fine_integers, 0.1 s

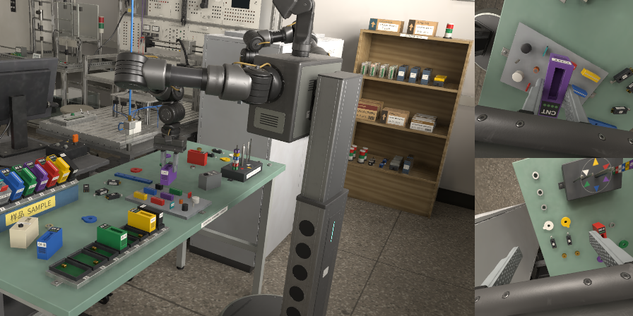R 496 -376 312, -1 0 -100, -13 99 0, 110. L 373 295 156, 0 -1 -100, 93 38 0, 32. Base. Camera -720 1555 761, 51 -80 -31, -82 -56 9
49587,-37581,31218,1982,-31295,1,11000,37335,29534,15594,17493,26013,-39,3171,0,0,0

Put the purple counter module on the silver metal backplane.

49561,-37573,31230,1982,-31300,20,11000,35219,36309,15637,13688,28239,42,2275,-1,0,2
